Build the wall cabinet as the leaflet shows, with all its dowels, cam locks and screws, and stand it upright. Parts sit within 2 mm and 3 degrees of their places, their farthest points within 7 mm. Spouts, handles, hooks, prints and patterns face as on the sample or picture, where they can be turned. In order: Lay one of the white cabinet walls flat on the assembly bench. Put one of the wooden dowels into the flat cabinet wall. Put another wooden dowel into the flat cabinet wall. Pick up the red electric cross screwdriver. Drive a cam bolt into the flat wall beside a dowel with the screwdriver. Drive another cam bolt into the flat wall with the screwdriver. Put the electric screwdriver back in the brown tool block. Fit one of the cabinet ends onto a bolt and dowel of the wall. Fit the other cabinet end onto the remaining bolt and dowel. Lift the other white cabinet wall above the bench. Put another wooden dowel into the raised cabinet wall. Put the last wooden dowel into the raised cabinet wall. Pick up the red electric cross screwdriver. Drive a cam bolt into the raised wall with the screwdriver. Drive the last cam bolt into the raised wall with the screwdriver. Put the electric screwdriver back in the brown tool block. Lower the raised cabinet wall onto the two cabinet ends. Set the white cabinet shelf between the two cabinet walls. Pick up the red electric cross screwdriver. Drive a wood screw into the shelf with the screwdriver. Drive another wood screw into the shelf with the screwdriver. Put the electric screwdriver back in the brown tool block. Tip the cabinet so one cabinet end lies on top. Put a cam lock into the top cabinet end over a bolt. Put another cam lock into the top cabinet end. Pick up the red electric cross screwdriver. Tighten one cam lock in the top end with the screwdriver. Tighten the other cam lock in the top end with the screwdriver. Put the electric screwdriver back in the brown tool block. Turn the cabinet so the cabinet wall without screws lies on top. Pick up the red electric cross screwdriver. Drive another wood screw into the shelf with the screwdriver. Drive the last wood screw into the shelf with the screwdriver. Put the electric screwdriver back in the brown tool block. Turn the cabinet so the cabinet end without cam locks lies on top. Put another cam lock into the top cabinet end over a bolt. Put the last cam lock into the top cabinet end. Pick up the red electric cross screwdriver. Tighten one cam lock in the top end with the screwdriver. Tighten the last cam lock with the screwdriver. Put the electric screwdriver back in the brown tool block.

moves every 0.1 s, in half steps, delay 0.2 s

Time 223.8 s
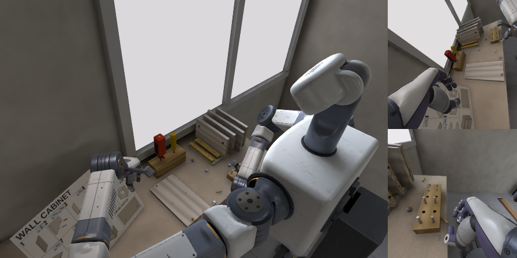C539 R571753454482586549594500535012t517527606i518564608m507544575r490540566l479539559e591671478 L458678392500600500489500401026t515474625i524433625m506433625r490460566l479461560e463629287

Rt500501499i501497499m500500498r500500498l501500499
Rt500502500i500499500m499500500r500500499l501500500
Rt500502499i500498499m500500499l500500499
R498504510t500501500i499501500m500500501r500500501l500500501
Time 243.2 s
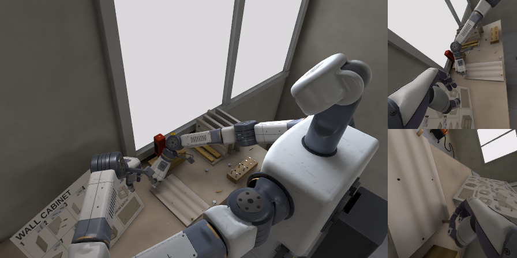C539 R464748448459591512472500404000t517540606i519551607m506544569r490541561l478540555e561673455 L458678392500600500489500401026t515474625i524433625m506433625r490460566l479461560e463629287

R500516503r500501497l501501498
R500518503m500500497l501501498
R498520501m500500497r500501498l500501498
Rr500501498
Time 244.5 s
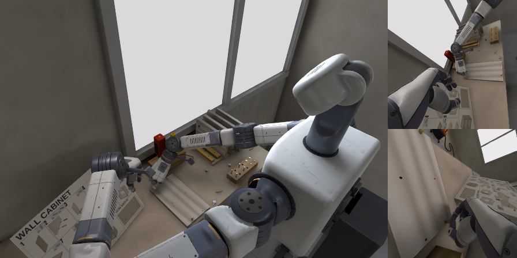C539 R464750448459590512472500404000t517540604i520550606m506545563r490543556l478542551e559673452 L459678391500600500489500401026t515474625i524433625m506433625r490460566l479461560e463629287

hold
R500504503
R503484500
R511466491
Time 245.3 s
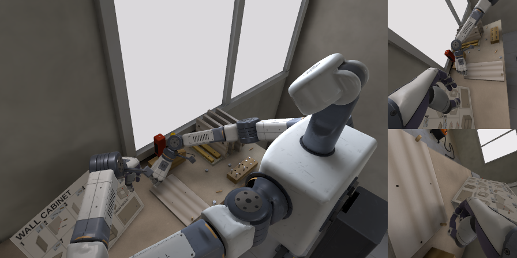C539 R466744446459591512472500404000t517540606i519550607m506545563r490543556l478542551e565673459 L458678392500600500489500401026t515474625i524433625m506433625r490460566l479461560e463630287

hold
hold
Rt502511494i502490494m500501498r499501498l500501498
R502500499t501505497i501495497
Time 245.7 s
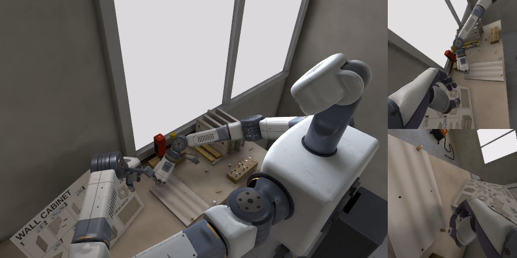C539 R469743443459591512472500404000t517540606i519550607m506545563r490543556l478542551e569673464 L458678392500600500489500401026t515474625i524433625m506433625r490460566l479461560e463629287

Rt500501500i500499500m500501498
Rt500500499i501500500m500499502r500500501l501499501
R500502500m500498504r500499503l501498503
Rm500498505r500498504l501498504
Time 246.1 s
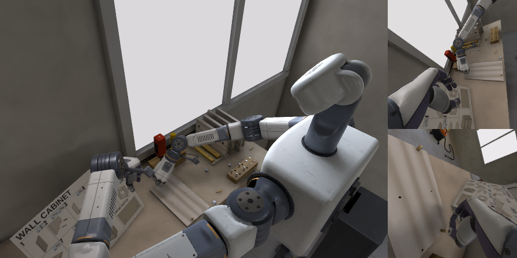C539 R470743443459591512472500404000t517540606i519551607m506546560r490544554l478543549e569673463 L458678392500600500489500401026t515474625i524433625m506433625r490460566l479461560e463629287

Rt501501499i500499499m500499504r500499504
Rm500500503l501499502
Rm500500502
Rr500500501
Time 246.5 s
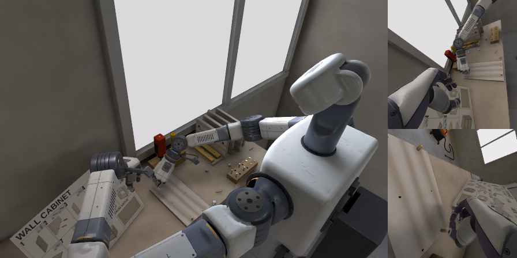C539 R469744443459591512472500404000t517539605i520551607m506544566r490542559l478541553e569673463 L458678392500600500489500401026t515474625i524433625m506433625r490460566l479461560e463629287

R500500500t500501501i500500501m500499501
Rt501492510i498511512m500498511r500498504l501500501
Rt498475518i498533519m499508536r500497525l502495512
Rt498457517i500548515m498536553r497523555l501504539
Rt499461508i503541503m498557543r495557556l496535552
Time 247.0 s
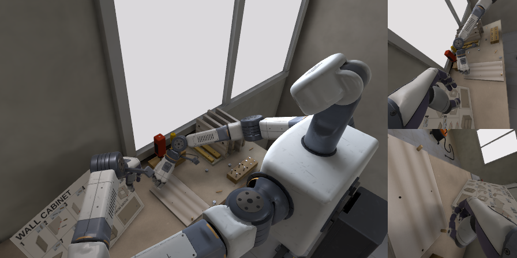C539 R469744443459591512472500404000t518538608i520554611m506543570r490541561l479540554e570673463 L458678392500600500489500401026t515474625i524433625m506433625r490460566l479461560e463629287

Rt500476500i502521497r497566533l493567534
Rt499488497i502507497r500544506l494556510
Rm500514500r502516498l495530494
Rr501506499l498510495
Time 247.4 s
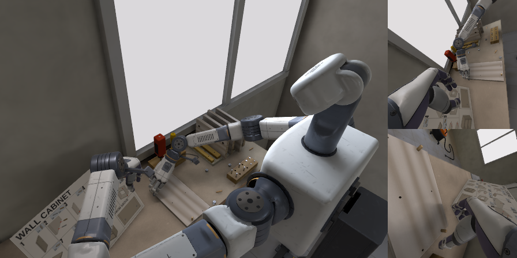C539 R470743443459591512472500404088t516494625i520601626m504592625r486588624l478572609e570673463 L458678392500600500489500401026t515474625i524433625m506433625r490460566l479461560e463629287

Rl499506497
R499490506497508500500t500518502i500491500m500489500r500489500l499489504
R499472514494522499500m500489500r500488500l500489505
R499456524492536499500t500515501i500490500m500489500r500490499l500492503
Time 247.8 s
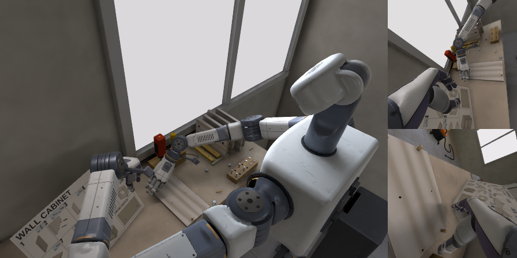C539 R470743443459591512472500404096t515488623i521602625m504606626r488607622l473601604e570673463 L458678392500600500489500401026t515474625i524433625m506433625r490460566l479461560e463629287

R499450527489540499500t500504500i500491500m500489500r500489499l500495501
R499450527489540499500t500503500i500497500m500495500r500496500e522466539
R499450524489540499500i500498500m500495500r500495500
R498450525490540498500i500498500m500497500r500497500
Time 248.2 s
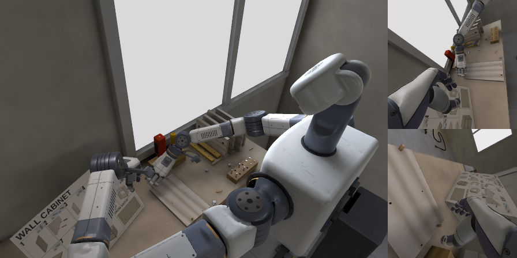C539 R469736447462591515454496412070t515506625i521590626m504591626r488592621l473588609e574670469 L458678392500600500489500401026t515474625i524433625m506433625r490460566l479461560e463629287

R498450525489540499500
R498450525489540499500t500499500i500502500m500500499
R498450525489542499500t500507500i500499500m500498500
R499450527489542496500t500501500m500499500
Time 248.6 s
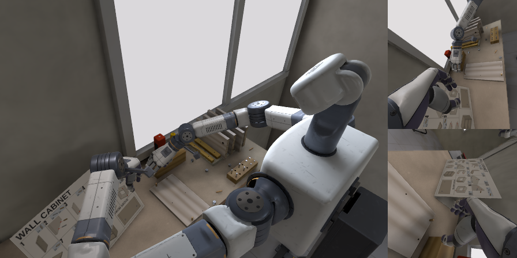C539 R469727452468593518432491428063t515508625i521586626m504586626r488586621l473584611e577662476 L458678392500600500489500401026t515474625i524433625m506433625r490460566l479461560e463629287

R499452527489540496500t500508500i500496500m500497500
R497450528489540499500t500497500i500499500m500501500
R496450527489540499500m500501500l501500500
R498450525489542499500l500504499
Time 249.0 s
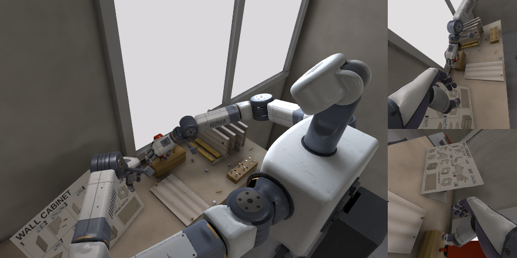C539 R469717457475595519414487450059t515511625i521585626m504584625r488586621l473584611e579657480 L458678392500600500489500401026t515474625i524433625m506433625r490460566l479461560e463629287

R499452527490542498500
R499452527490542498500l500501499e498486504
R498450525490540498500l499501499e495482504
R496450527489540499500e491482502
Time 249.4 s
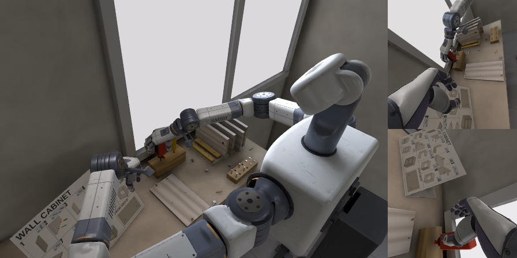C539 R469707463481596519404485477062t515508625i521585626m504585625r488586621l473587610e581655481 L458678392500600500489500401026t515474625i524433625m506433625r490460566l479461560e463629287

R496450527489540499500
R499450527490540498500l500501500
R499452527490540498500
R499454527490540498500
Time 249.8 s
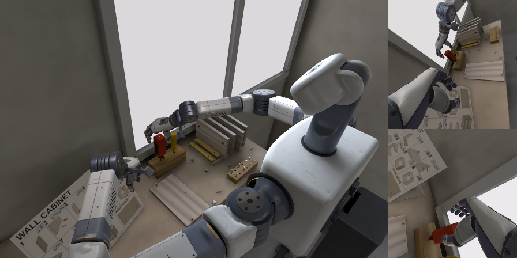C539 R469698468486598516401486505062t515508625i521585626m504585625r488586621l472588609e579652481 L458678392500600500489500401026t515474625i524433625m506433625r490460566l479461560e463629287

R498458525490540498500
R498472523490540498500
R498486523490540498500
R498504520490540498500
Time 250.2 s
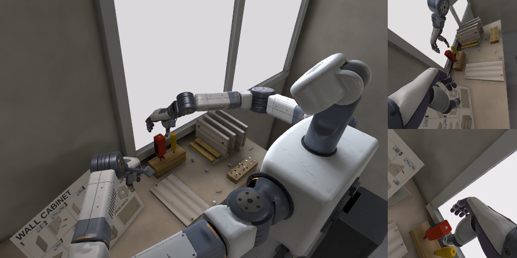C539 R469689473492599512406488532062t515508625i521585626m504585625r488586621l472588609e576649481 L458678392500600500489500401026t515474625i524433625m506433625r490460566l479461560e463629287

R497520515490540498500e480504485
R499536511490538498500e482510484
R499544508492536499500
R499538506494528499500
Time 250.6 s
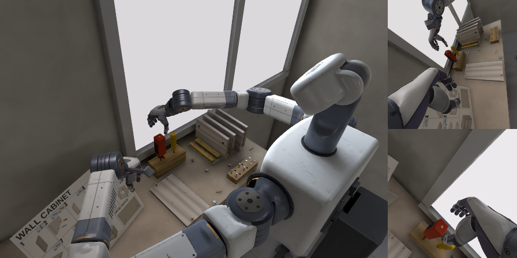C539 R469688477496600506418493557062t515508625i521585626m504585625r488586621l472588609e572649478 L458678392500600500489500401026t515474625i524433625m506433625r490460566l479461560e463629287

R500520503497514500500
hold
hold
hold
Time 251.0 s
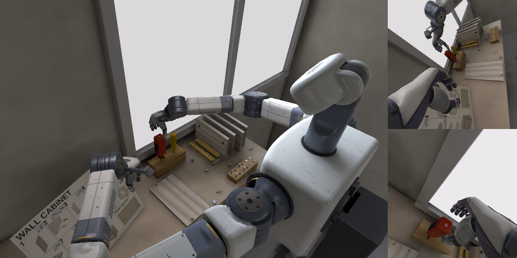C539 R469695478497600503431496572062t515508625i521585626m504585625r488586621l472588609e569651475 L458678392500600500489500401026t515474625i524433625m506433625r490460566l479461560e463629287

hold
hold
R498500501
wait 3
R499530498500502500500
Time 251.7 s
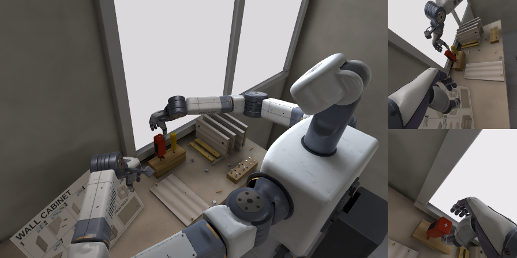C539 R468695478497600503431496572062t515508625i521585626m504585625r488586621l472588609e569651476 L458678392500600500489500401026t515474625i524433625m506433625r490460566l479461560e463629287

R499562496500504500500
R500590497
R499590498
R500576500e500528487
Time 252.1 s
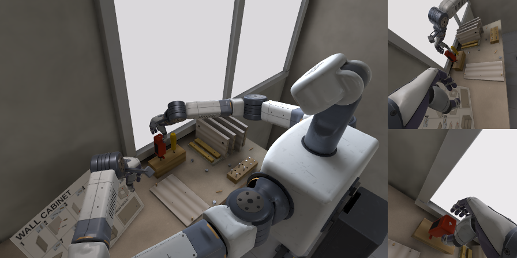C539 R468702478497600503432496573062t515508625i521585626m504585625r488586621l472588609e569654474 L458678392500600500489500401026t515474625i524433625m506433625r490460566l479461560e463629287

R502552499
R501532502
R502522499
R500518500
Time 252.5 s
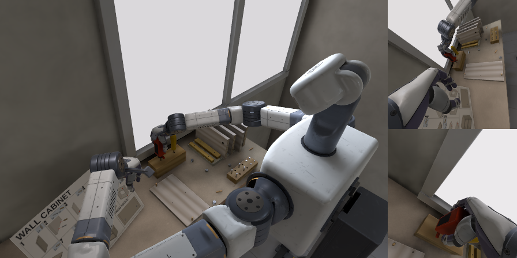C539 R468716478497600503432496573062t515508625i521585626m504585625r488586621l472588609e569660472 L458678392500600500489500401026t515474625i524433625m506433625r490460566l479461560e463630287

R499516498
hold
hold
Rt500504500m500499500
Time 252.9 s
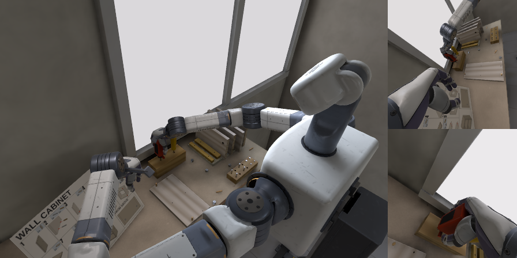C539 R468719478497600503432496573062t515508625i521585626m504585625r488586621l472588609e569662471 L458678392500600500489500401026t515474625i524433625m506433625r490460566l479461560e463630287

R501502502t500510499i500496499m500497499
Rt501516498i500493499m500495499
Rt500511499m500497500
Rt500509499i500493500m500494500r500490500l500490500
Rt501519496i500490499m500492499
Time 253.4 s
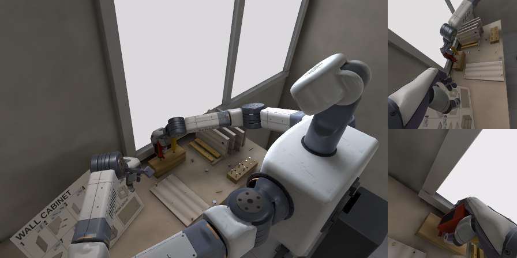C539 R468719478497600503432496573049t516517624i521581625m504582625r488586621l472588609e569662471 L458678392500600500489500401026t515474625i524433625m506433625r490460566l479461560e463630287

Rt503530491i500485498m500490498
Rt503530491
Rt503534488i499484496m500490498r500493500l500494500
Rt503534488i499483496m500489498r500493500l500493500
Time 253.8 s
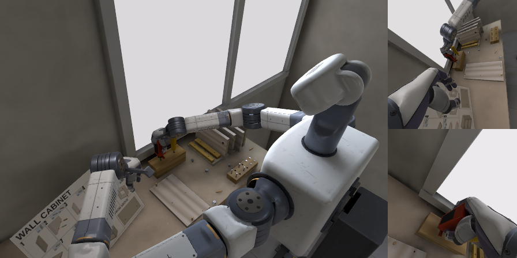C539 R469719477497600502432497573037t515522624i521574625m504575624r488577621l472578609e569662471 L458678392500600500489500401026t515474625i524433625m506433625r490460566l479461560e463630287

Rt504535488r500494500
hold
R498496501t504535487 L503506503t500494500i500504500m500504500
R498484501 L506516508503498500500
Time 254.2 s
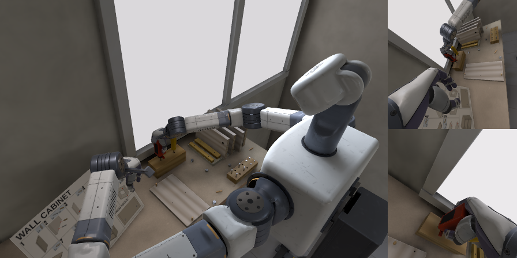C539 R469719477498600502432497573036t515522624i521573625m504574624r488570621l472572609e569662470 L458678392500600500489500401026t515474625i524433625m506433625r490460566l479461560e463630287

R498470501 L512524511506496501500t500494500i500504500m500505500
R498458501 L516528510506496501500t500495500i500504500m500505500
R500454500 L519530510506494501500t500495500i500504500m500505500
R500450500 L520532512506494501500t500495500i500504500m500505500
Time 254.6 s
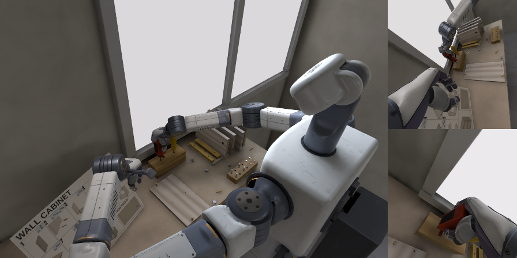C539 R468717478498600502432497573036t515522624i521573625m504574625r488569621l472571609e569661471 L459681393500600502490502401017t515468625i524437625m506437625r490460566l479461560e463630287

R500448500 L519536513508494501500i500504500m500504500
R500448500 L520540515508494501500t500497499i500501500m500501500
R507444499501496502500e507472518 L525550518508492501500t501487495i499506498m500505497r500500498l500500498
R520438496501490502500e523470528 L533564524511490501500t500496498i500501499m500502499r500500499l501500500
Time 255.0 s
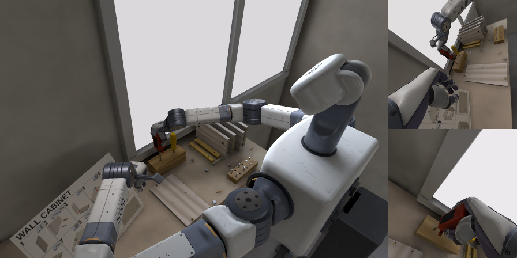C539 R468708478497600502432496573036t516523624i521573625m504574625r488569621l472571609e569658473 L463687395500600506494506400006t516463625i524442625m506443625r490460566l479461560e463631287

R543448493500480500500e546476540 L541578528517488502500t500491497i499504499m500505498r500500498l500500498
R565472487500470500500 L548586533517488502500t501487495i499506498m500506498r500500497l501500497
R578492487500464500500 L549588534518488503500t502482492i498509497m500508496
R584500485500460500500 L552592537520486502500t501490496i499506498m500505498r500500497l501499497
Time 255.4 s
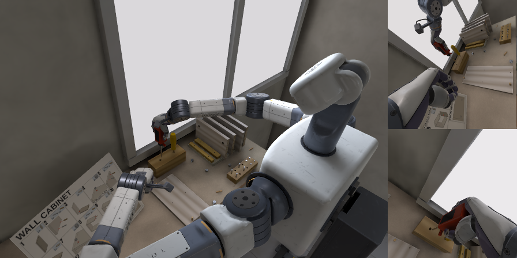C539 R472698477497600503427496568036t516523624i521574625m504574625r488569621l472571609e574653478 L468699400499599514500514401000t516456622i523444624m506446624r490460565l479461559e462635290

R583500488500460500500 L552594537520484502500t499509503i501499501m500497502r500499503l500500502
R585500484498458501500 L552596537520484502500l500501503
R587502482497458500500 L551596536521484503500
R588500484500458500500e597484523 L551598536521484503500r500500502l500500502
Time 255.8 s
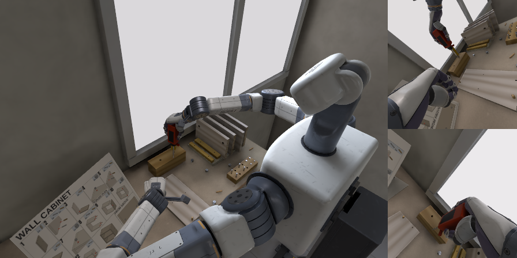C539 R488697475496600503412495548036t516523624i521574625m504574625r488569621l472571609e591654486 L479717408496597525509525404000t516454622i523445625m507447624r490460562l479460556e461649297

R589500485500458500500 L549592534520486502500
R588500487500456500500 L539574528514488501500t500501500
R587500485497456500500 L525550518510492502500e540558511
R587500485497458500500 L512524508
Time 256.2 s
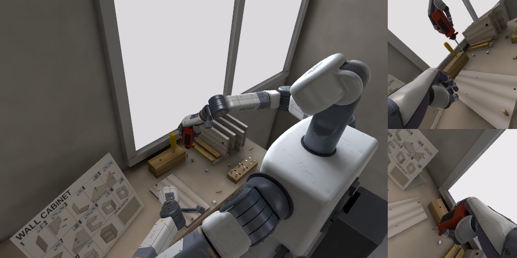C539 R505697471495600501402495521036t516523624i521573625m504574625r488569621l472571609e611652491 L488736416493592537518538409002t515461624i524444625m506445625r490459566l479461559e470673301

R585500484500458500500
R587500485500458500500
R587500485500458500500
R587500485497458500500
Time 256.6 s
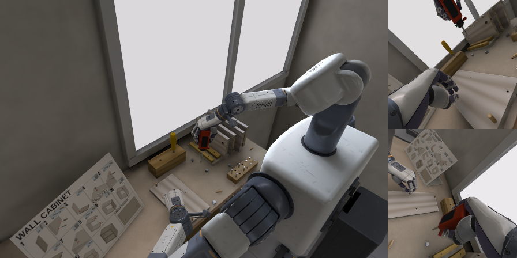C539 R522697468494600500400494492036t516523624i521574625m504574625r488569621l472571609e629648491 L492742418490591541521542412003t515462624i524444625m506445625r490459566l479461559e476681303

R587502485499458498500
R587500485499456498500
R587502485500456500500
R587500485498458501500 L500500500
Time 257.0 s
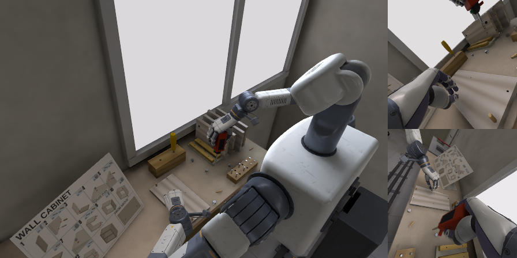C539 R539697465494600498407494464036t516523624i521574625m504574625r488569621l472571609e644644488 L492742418490591541521542412003t515462624i524444625m506445625r490459566l479461559e476681303

R582502486499460498500
R566508489499468498500t502534488m501488497
R543514493499478498500
R522512498499488498500
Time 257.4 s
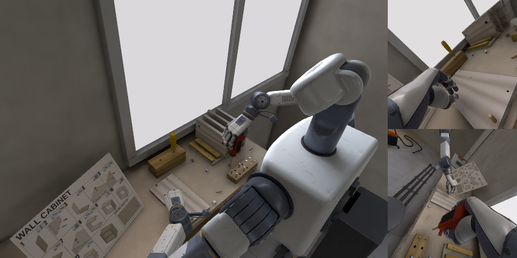C539 R556698462495600497421494439036t516523624i521573625m504574625r488569621l472571609e656640484 L492742418490591541521542412003t515462624i524444625m506445625r490459566l479461559e476681303

R507504499
hold
hold
R506508508 L500518500
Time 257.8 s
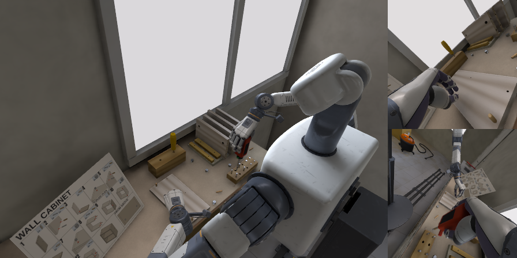C539 R562700462496600496428494431036t515523624i521573625m504574625r488569621l472571609e659640482 L492742418490591541521542412003t515462624i524444625m506445625r490459566l479461559e476681303

R510518515 L500534500
R509522514 L500538500
R502518506 L500526500
R500514500 L500520497
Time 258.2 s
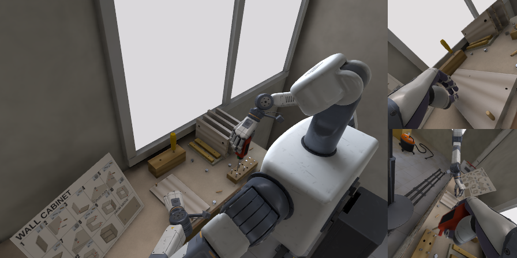C539 R563702463496600495428494431036t515523624i521573625m504574625r488569621l472571609e660640482 L492745418490591541521542412003t515462624i524444625m506445625r490459566l479461559e477683303

R499510498 L500516497
L502514496
R500502500 L502516496
L500514497t500504502
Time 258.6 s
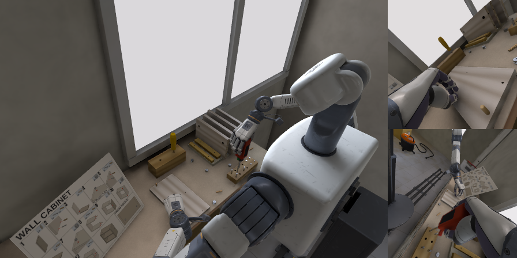C539 R563705463496600495428494431036t515523624i521573625m504574625r488569621l472571609e659641482 L492749418490591541521542412001t515460624i524444625m506445625r490459566l479461559e479685303

Lt500507502
Lt500509503
Lt500511503
L499510498500498500500t500513504
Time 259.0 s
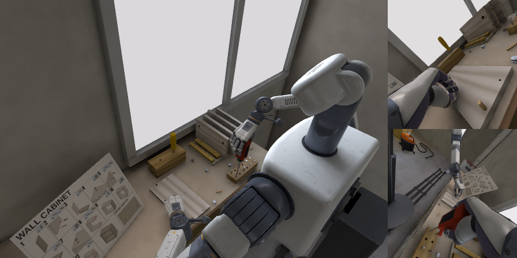C539 R563706463496600496428494431036t515523624i521573625m504574625r488569621l472571609e659641482 L492750417490591541521542412000t515455622i524444625m506444625r490459566l479461559e480685302

Lt500514504
Lt500515504
Lt500516504
L500512497t500517504
